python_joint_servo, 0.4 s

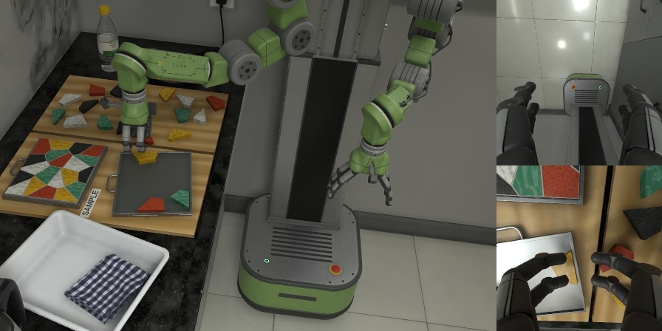R joints 54 -22 81 52 124 143 -114, 315 -519 49, 0 0 -100, -100 -6 0, 32, tips 19 -24 130, 18 24 131, -18 25 130, -18 -24 131. L joints -22 -41 80 71 124 143 -124, 381 77 26, 0 0 -100, 0 -100 0, 126, tips 18 74 147, 18 -74 147, -18 -74 147, -18 74 147. Torso joints 694. Base. Camera 1406 -172 978, -75 -3 -66, -10 99 7
right.servo_j([0.940, -0.389, 1.410, 0.908, 2.158, 2.499, -1.984])
right.gripper.move(0.032)
right.move_thumb(0.019, -0.024, 0.130)
right.move_index(0.018, 0.024, 0.131)
right.move_middle(-0.018, 0.025, 0.130)
right.move_ring(-0.018, -0.024, 0.131)
left.servo_j([-0.381, -0.710, 1.392, 1.245, 2.159, 2.498, -2.172])
left.gripper.move(0.126)
left.move_thumb(0.018, 0.074, 0.147)
left.move_index(0.018, -0.074, 0.147)
left.move_middle(-0.018, -0.074, 0.147)
left.move_ring(-0.018, 0.074, 0.147)
torso.move(0.694)
base.move(0.000, 0.000, 0.000)

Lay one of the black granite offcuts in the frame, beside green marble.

right.servo_j([1.145, -0.215, 1.267, 0.904, 2.110, 2.553, -1.577])
right.gripper.move(0.031)
right.move_index(0.018, 0.020, 0.129)
right.move_middle(-0.018, 0.022, 0.130)
right.move_ring(-0.018, -0.020, 0.129)
left.servo_j([-0.381, -0.709, 1.392, 1.244, 2.159, 2.498, -2.172])
